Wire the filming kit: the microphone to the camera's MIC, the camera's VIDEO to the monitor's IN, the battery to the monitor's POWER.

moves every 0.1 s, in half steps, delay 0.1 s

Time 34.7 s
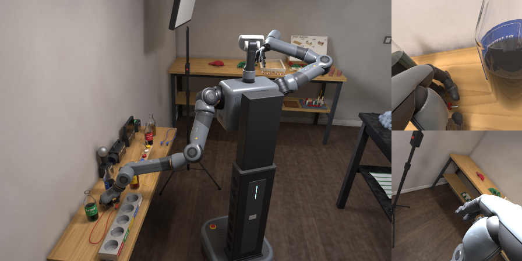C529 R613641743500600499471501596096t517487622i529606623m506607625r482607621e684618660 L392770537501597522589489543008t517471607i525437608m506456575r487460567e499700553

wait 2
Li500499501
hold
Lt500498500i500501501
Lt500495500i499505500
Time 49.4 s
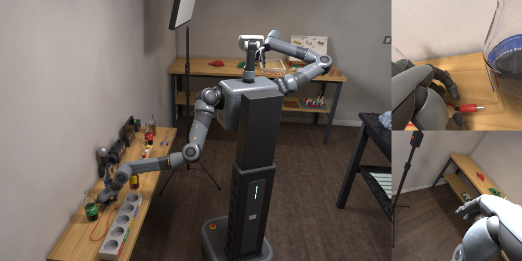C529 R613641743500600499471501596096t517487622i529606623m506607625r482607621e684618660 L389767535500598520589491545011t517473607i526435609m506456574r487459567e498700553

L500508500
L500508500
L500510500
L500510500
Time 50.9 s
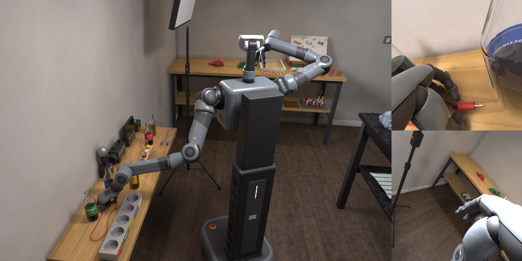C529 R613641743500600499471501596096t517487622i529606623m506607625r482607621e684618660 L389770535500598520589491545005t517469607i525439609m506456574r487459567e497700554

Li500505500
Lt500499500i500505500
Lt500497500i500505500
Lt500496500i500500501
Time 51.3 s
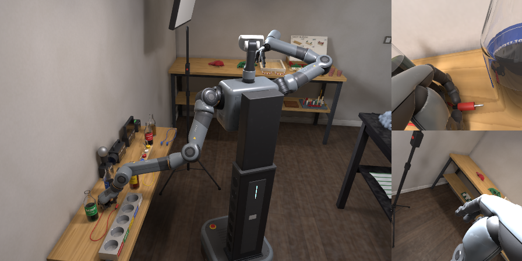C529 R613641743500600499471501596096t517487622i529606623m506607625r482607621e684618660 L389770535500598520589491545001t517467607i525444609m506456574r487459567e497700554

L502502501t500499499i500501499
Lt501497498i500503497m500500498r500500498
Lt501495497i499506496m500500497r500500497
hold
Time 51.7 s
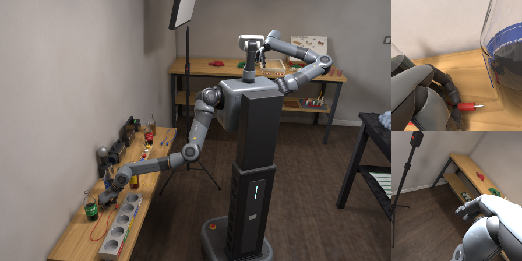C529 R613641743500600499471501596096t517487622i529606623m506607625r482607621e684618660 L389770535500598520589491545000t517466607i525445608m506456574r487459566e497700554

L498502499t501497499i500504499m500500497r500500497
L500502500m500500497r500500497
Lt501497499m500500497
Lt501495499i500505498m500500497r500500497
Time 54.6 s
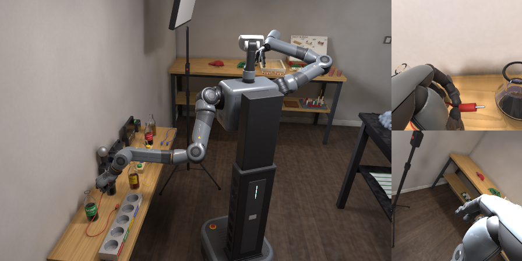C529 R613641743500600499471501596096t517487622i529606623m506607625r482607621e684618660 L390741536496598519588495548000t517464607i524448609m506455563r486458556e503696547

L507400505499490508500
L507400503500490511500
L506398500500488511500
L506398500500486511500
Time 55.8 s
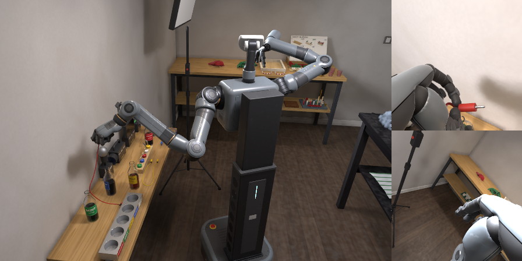C529 R613641743500600499471501596096t517487622i529606623m506607625r482607621e684618660 L393673536465593510567517572000t516464607i524448609m506455563r486458556e500686540

L506402502499486513500e468464489
L504404501497486512500e467458487
L501406503497488512500e463458491
L500410504498488510500e461456495
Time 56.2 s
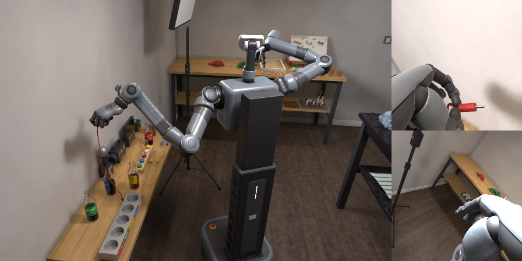C529 R613641743500600499471501596096t517487622i529606623m506607625r482607621e684618660 L394651537456589505557524578000t516464607i524448609m506455563r486458556e492678537

L500412506499488508500e463454496
L499414504499490508500e462450498
L499414504498490510500e465452501
L500416506498490510500e466450504
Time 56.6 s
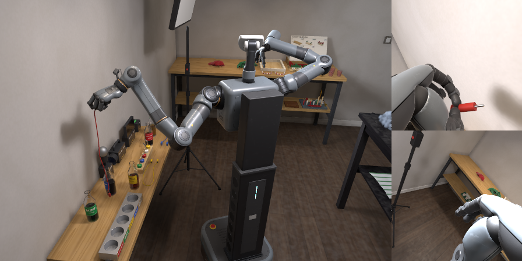C529 R613641743500600499471501596096t517487622i529606623m506607625r482607621e684618660 L394631537449586501549528583000t516463607i524448609m506455563r486458556e483668536

L500418511499492508500e461452510
L499422513500492506500e449462525
L498426516500494506500
L498430521499496504500e456456528
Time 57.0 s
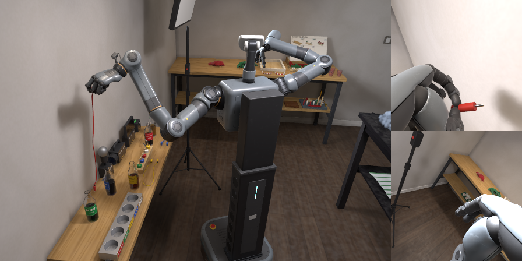C529 R613641743500600499471501596096t517487622i529606623m506607625r482607621e684618660 L394613539444583497541531586000t516463607i524448609m506455563r486458556e474657539

L500432522499496504500e456462534
L501438520e460466536
L500446517499498502500e468468532
L498460514499498502500e474472526
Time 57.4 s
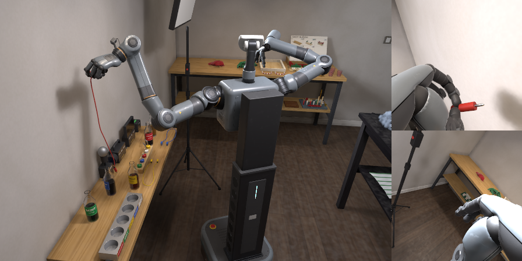C529 R613641743500600499471501596096t517487622i529606623m506607625r482607621e684618660 L393598544442581495538532586000t516463607i524448609m506455563r486458556e464648546

L498472510499498502500
L500484504
hold
L501500498
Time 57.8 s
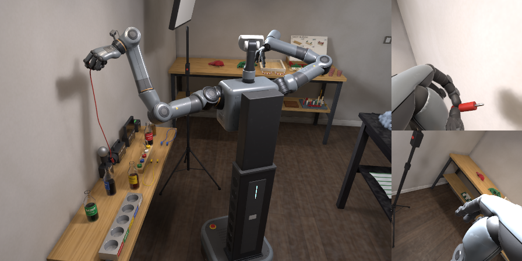C529 R613641743500600499471501596096t517487622i529606623m506607625r482607621e684618660 L393591546442581494537533587000t516463607i524448609m506455563r486458556e461644550

hold
hold
hold
hold
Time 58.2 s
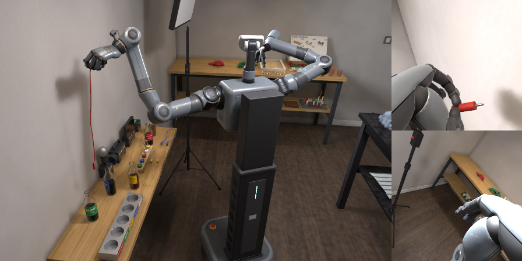C529 R613641743500600499471501596096t517487622i529606623m506607625r482607621e684618660 L393591546441581494537533587000t516463607i524448609m506455563r486458556e461644550

hold
hold
hold
hold
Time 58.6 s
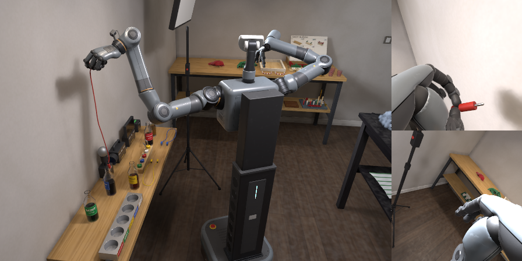C529 R613641743500600499471501596096t517487622i529606623m506607625r482607621e684618660 L393591546441581494537533587000t516463607i524448609m506455563r486458556e461644550

hold
hold
hold
hold
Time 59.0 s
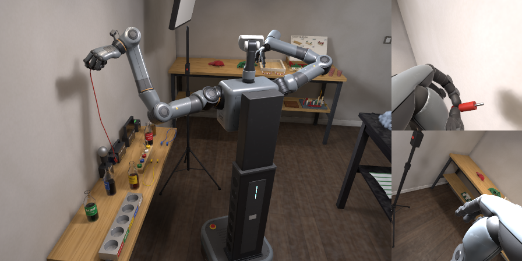C529 R613641743500600499471501596096t517487622i529606623m506607625r482607621e684618660 L393591546441581494537533587000t516463607i524448609m506455563r486458556e461644550

hold
hold
hold
hold
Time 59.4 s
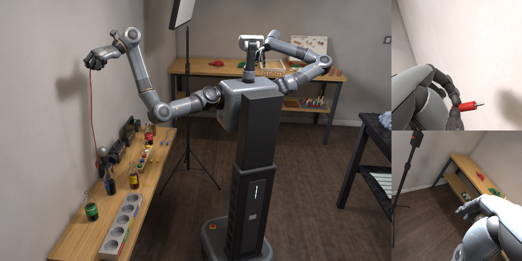C529 R613641743500600499471501596096t517487622i529606623m506607625r482607621e684618660 L393591546441581494537533587000t516463607i524448609m506455563r486458556e461644550

hold
hold
hold
hold
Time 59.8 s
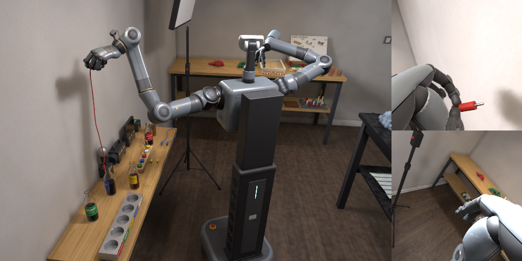C529 R613641743500600499471501596096t517487622i529606623m506607625r482607621e684618660 L393591546441581494537533587000t516463607i524448609m506455563r486458556e461644550

hold
hold
hold
hold
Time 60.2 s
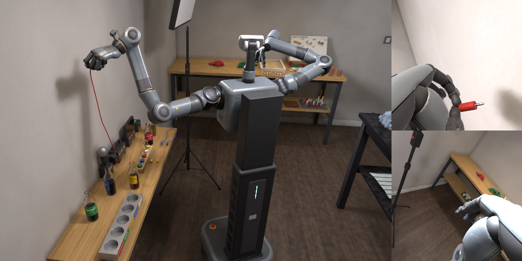C529 R613641743500600499471501596096t517487622i529606623m506607625r482607621e684618660 L393591546441581494537533587000t516463607i524448609m506455563r486458556e461644550

hold
hold
hold
hold
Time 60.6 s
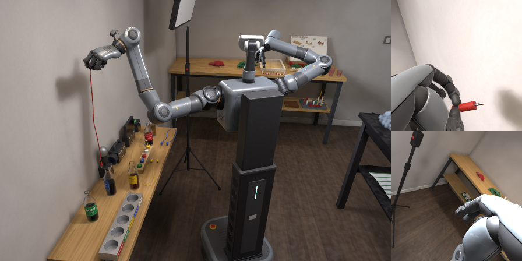C529 R613641743500600499471501596096t517487622i529606623m506607625r482607621e684618660 L393591546441581494537533587000t516463607i524448609m506455563r486458556e461644550

hold
hold
hold
hold
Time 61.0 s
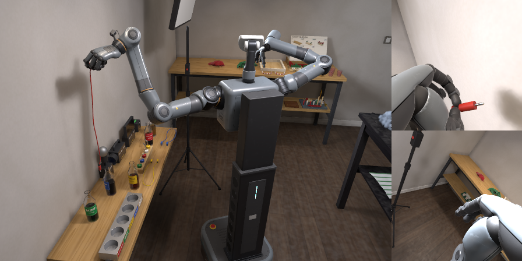C529 R613641743500600499471501596096t517487622i529606623m506607625r482607621e684618660 L393591546441581494537533587000t516463607i524448609m506455563r486458556e461644550

hold
hold
hold
hold
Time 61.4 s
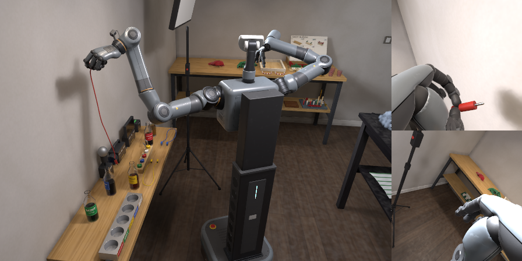C529 R613641743500600499471501596096t517487622i529606623m506607625r482607621e684618660 L393591546441581494537533587000t516463607i524448609m506455563r486458556e461644550

hold
hold
hold
hold
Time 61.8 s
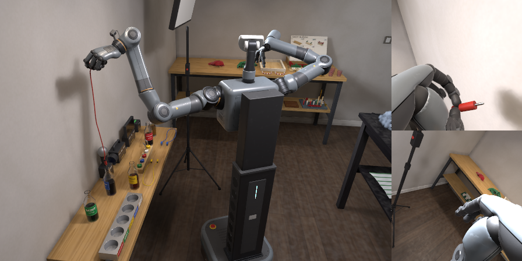C529 R613641743500600499471501596096t517487622i529606623m506607625r482607621e684618660 L393591546441581494537533587000t516463607i524448609m506455563r486458556e461644550

hold
hold
hold
hold
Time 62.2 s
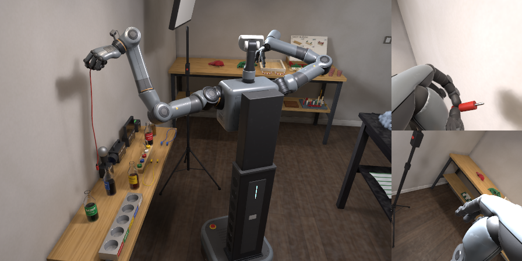C529 R613641743500600499471501596096t517487622i529606623m506607625r482607621e684618660 L393591546441581494537533587000t516463607i524448609m506455563r486458556e461644550

hold
hold
hold
hold
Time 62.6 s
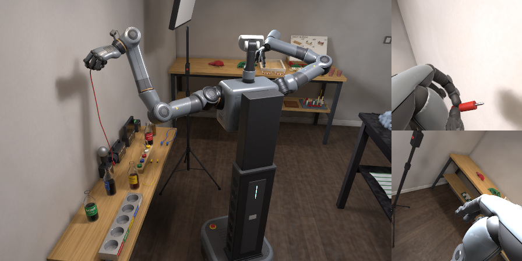C529 R613641743500600499471501596096t517487622i529606623m506607625r482607621e684618660 L393591546441581494537533587000t516463607i524448609m506455563r486458556e461644550

hold
hold
hold
hold
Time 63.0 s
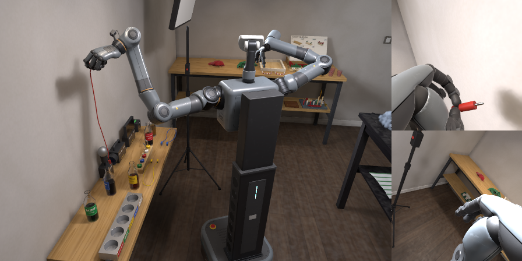C529 R613641743500600499471501596096t517487622i529606623m506607625r482607621e684618660 L393591546441581494537533587000t516463607i524448609m506455563r486458556e461644550

hold
hold
hold
hold
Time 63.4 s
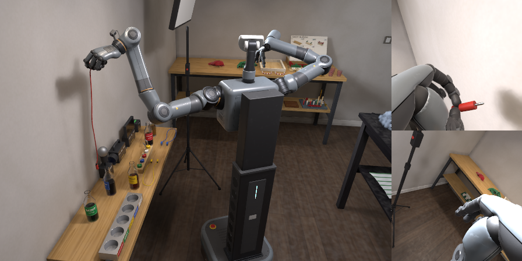C529 R613641743500600499471501596096t517487622i529606623m506607625r482607621e684618660 L393591546441581494537533587000t516463607i524448609m506455563r486458556e461644550

hold
hold
hold
hold
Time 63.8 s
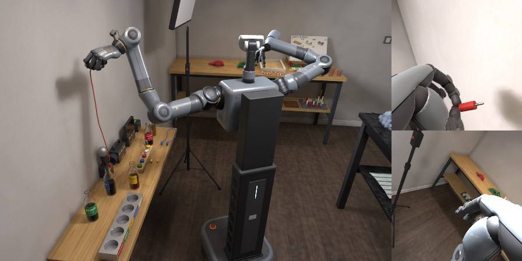C529 R613641743500600499471501596096t517487622i529606623m506607625r482607621e684618660 L393591546441581494537533587000t516463607i524448609m506455563r486458556e461644550

hold
hold
hold
hold
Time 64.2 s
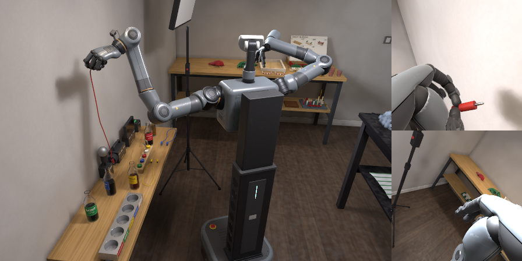C529 R613641743500600499471501596096t517487622i529606623m506607625r482607621e684618660 L393591546441581494537533587000t516463607i524448609m506455563r486458556e461644550

hold
hold
hold
hold
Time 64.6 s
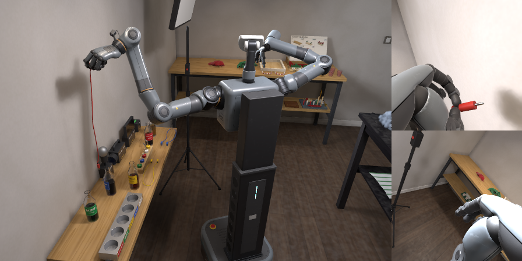C529 R613641743500600499471501596096t517487622i529606623m506607625r482607621e684618660 L393591546441581494537533587000t516463607i524448609m506455563r486458556e461644550

hold
hold
hold
hold
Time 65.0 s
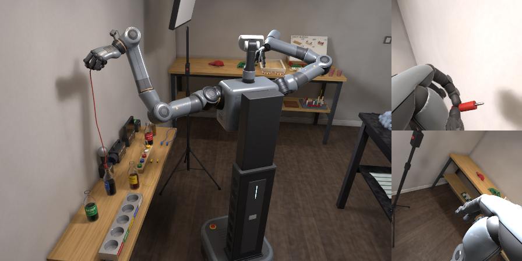C529 R613641743500600499471501596096t517487622i529606623m506607625r482607621e684618660 L393591546441581494537533587000t516463607i524448609m506455563r486458556e461644550

hold
hold
hold
hold
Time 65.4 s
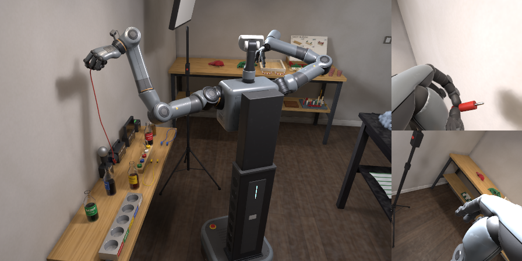C529 R613641743500600499471501596096t517487622i529606623m506607625r482607621e684618660 L393591546441581494537533587000t516463607i524448609m506455563r486458556e461644550

hold
hold
hold
hold
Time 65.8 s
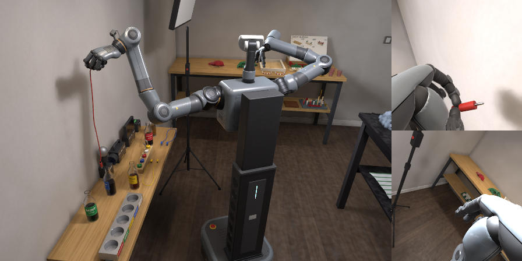C529 R613641743500600499471501596096t517487622i529606623m506607625r482607621e684618660 L393591546441581494537533587000t516463607i524448609m506455563r486458556e461644550

hold
hold
hold
hold
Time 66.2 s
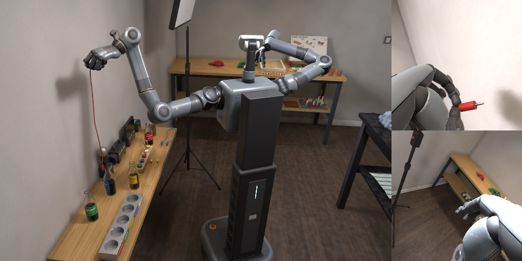C529 R613641743500600499471501596096t517487622i529606623m506607625r482607621e684618660 L393591546441581494537533587000t516463607i524448609m506455563r486458556e461644550

hold
hold
hold
hold
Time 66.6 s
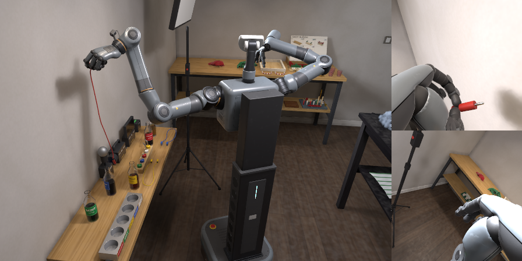C529 R613641743500600499471501596096t517487622i529606623m506607625r482607621e684618660 L393591546441581494537533587000t516463607i524448609m506455563r486458556e461644550

hold
hold
hold
hold
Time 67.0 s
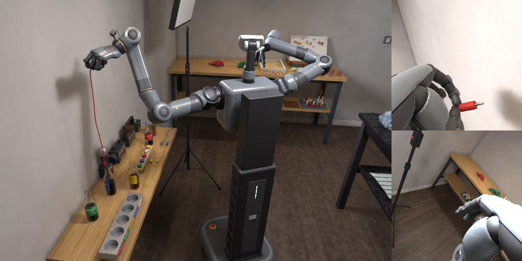C529 R613641743500600499471501596096t517487622i529606623m506607625r482607621e684618660 L393591546441581494537533587000t516463607i524448609m506455563r486458556e461644550

hold
hold
hold
hold
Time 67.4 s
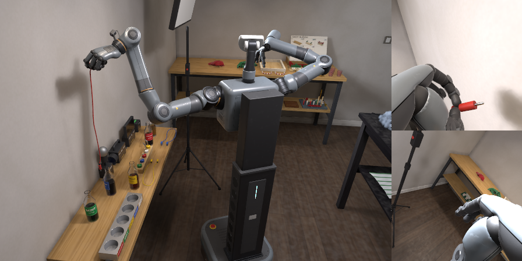C529 R613641743500600499471501596096t517487622i529606623m506607625r482607621e684618660 L393591546441581494537533587000t516463607i524448609m506455563r486458556e461644550

hold
hold
hold
hold
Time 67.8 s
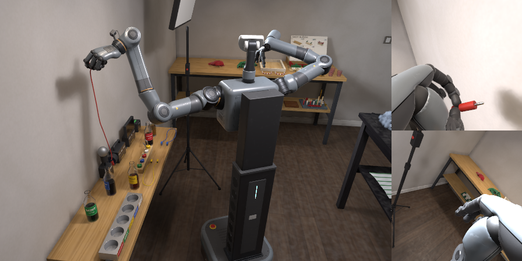C529 R613641743500600499471501596096t517487622i529606623m506607625r482607621e684618660 L393591546441581494537533587000t516463607i524448609m506455563r486458556e461644550

hold
hold
hold
hold
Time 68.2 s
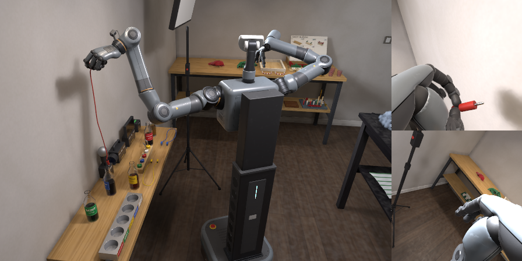C529 R613641743500600499471501596096t517487622i529606623m506607625r482607621e684618660 L393591546441581494537533587000t516463607i524448609m506455563r486458556e461644550

hold
hold
hold
hold
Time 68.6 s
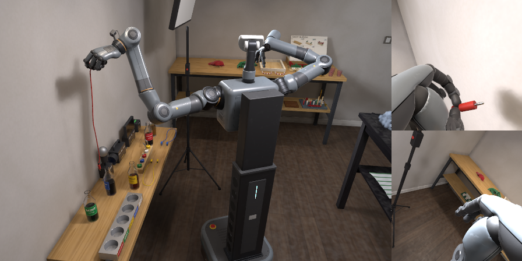C529 R613641743500600499471501596096t517487622i529606623m506607625r482607621e684618660 L393591546441581494537533587000t516463607i524448609m506455563r486458556e461644550

hold
hold
hold
hold
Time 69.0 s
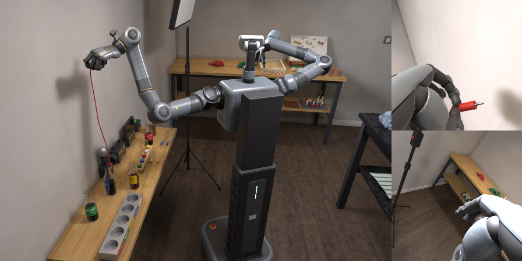C529 R613641743500600499471501596096t517487622i529606623m506607625r482607621e684618660 L393591546441581494537533587000t516463607i524448609m506455563r486458556e461644550

hold
hold
hold
hold
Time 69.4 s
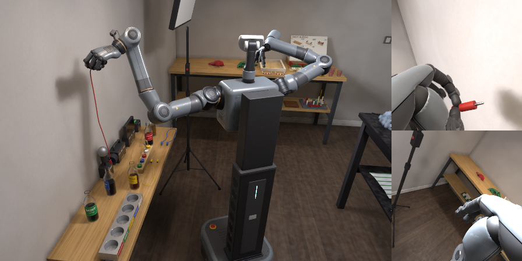C529 R613641743500600499471501596096t517487622i529606623m506607625r482607621e684618660 L393591546441581494537533587000t516463607i524448609m506455563r486458556e461644550

hold
hold
hold
hold
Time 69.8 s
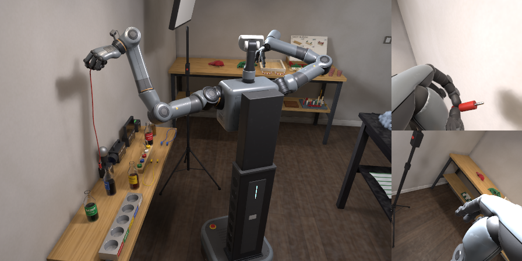C529 R613641743500600499471501596096t517487622i529606623m506607625r482607621e684618660 L393591546441581494537533587000t516463607i524448609m506455563r486458556e461644550

hold
hold
hold
hold
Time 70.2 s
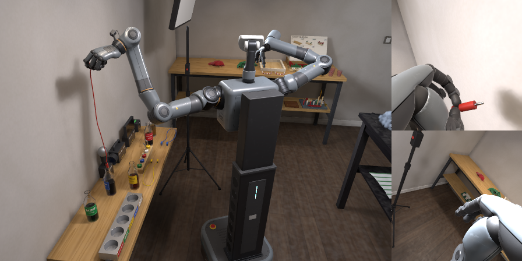C529 R613641743500600499471501596096t517487622i529606623m506607625r482607621e684618660 L393591546441581494537533587000t516463607i524448609m506455563r486458556e461644550

hold
hold
hold
hold
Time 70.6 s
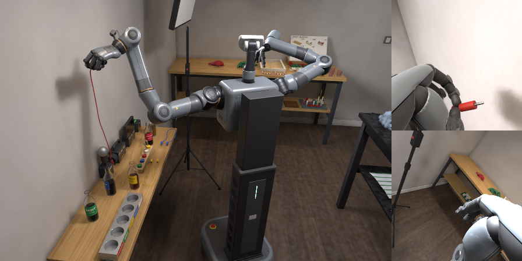C529 R613641743500600499471501596096t517487622i529606623m506607625r482607621e684618660 L393591546441581494537533587000t516463607i524448609m506455563r486458556e461644550

hold
hold
hold
hold
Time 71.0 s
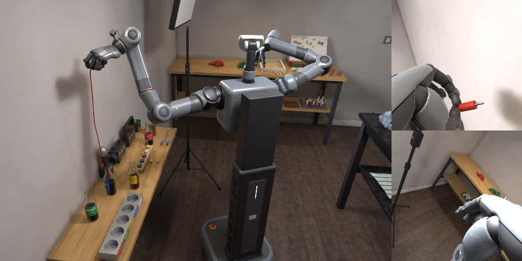C529 R613641743500600499471501596096t517487622i529606623m506607625r482607621e684618660 L393591546441581494537533587000t516463607i524448609m506455563r486458556e461644550

hold
hold
hold
hold
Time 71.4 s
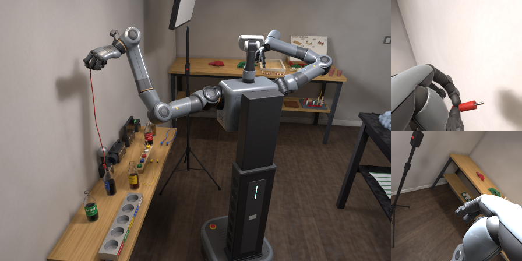C529 R613641743500600499471501596096t517487622i529606623m506607625r482607621e684618660 L393591546441581494537533587000t516463607i524448609m506455563r486458556e461644550

hold
hold
hold
hold
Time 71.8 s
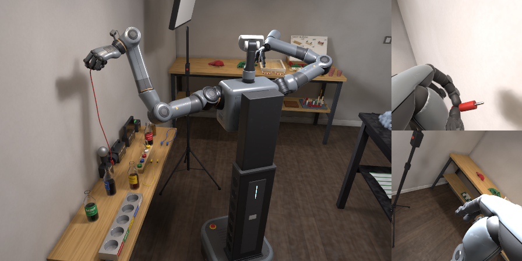C529 R613641743500600499471501596096t517487622i529606623m506607625r482607621e684618660 L393591546441581494537533587000t516463607i524448609m506455563r486458556e461644550

hold
hold
hold
hold
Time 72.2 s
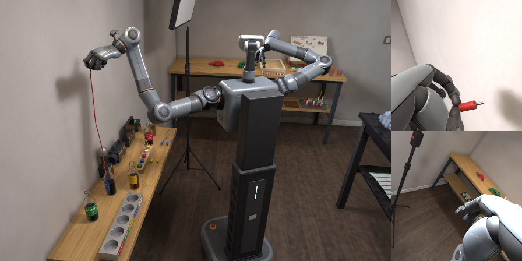C529 R613641743500600499471501596096t517487622i529606623m506607625r482607621e684618660 L393591546441581494537533587000t516463607i524448609m506455563r486458556e461644550

hold
hold
hold
hold
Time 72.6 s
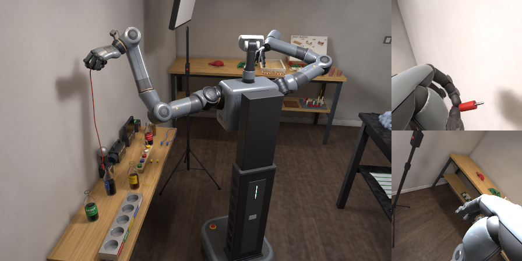C529 R613641743500600499471501596096t517487622i529606623m506607625r482607621e684618660 L393591546441581494537533587000t516463607i524448609m506455563r486458556e461644550

hold
hold
hold
hold
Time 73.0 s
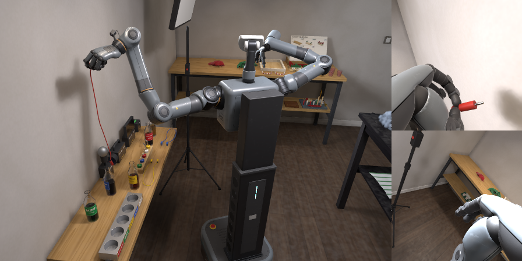C529 R613641743500600499471501596096t517487622i529606623m506607625r482607621e684618660 L393591546441581494537533587000t516463607i524448609m506455563r486458556e461644550

hold
hold
hold
hold
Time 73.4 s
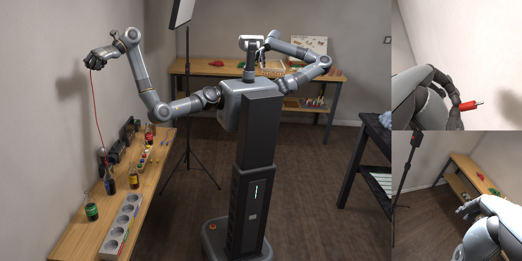C529 R613641743500600499471501596096t517487622i529606623m506607625r482607621e684618660 L393591546441581494537533587000t516463607i524448609m506455563r486458556e461644550

hold
hold
hold
hold
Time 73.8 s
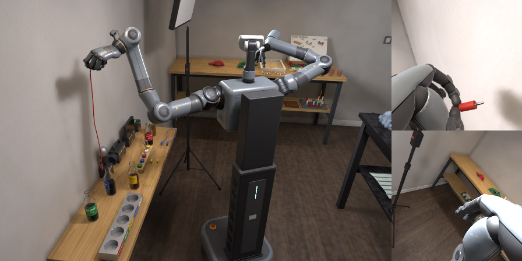C529 R613641743500600499471501596096t517487622i529606623m506607625r482607621e684618660 L393591546441581494537533587000t516463607i524448609m506455563r486458556e461644550

hold
hold
hold
hold
